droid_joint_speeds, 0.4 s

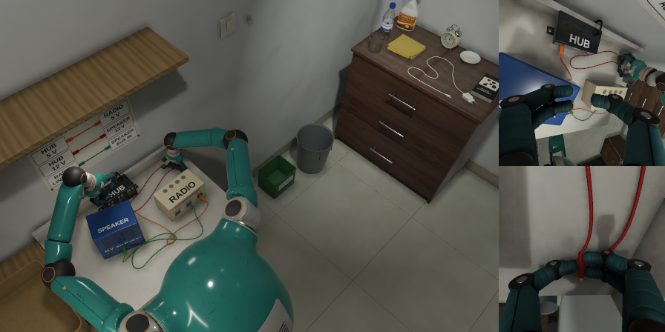R joints 90 76 -83 78 88 -61 20, 599 -425 1, 18 -7 -98, 98 10 17, 6, tips 0 -14 128, 12 9 131, -12 10 131. L joints 108 30 -47 74 -95 90 -23, 568 -83 246, 8 -42 -90, 0 -91 42, 23, tips 0 20 129, 12 -19 131, -12 -19 130. Torso joints 403. Base. Camera -362 333 1553, 35 -49 -80, -81 -58 0

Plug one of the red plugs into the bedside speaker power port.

[0.02, 0.02, 0.01, 0.02, 0.00, -0.03, 0.00, 1.00, 0.000, 0.024, -0.016, 0.000, -0.022, -0.013, 0.000, -0.020, -0.011, 0.00, 0.00, 0.00, 0.01, 0.00, 0.00, 0.00, 0.82, 0.000, 0.000, 0.000, 0.000, 0.000, 0.000, 0.000, 0.000, 0.000, 0.000, 0.000, 0.000, 0.000]
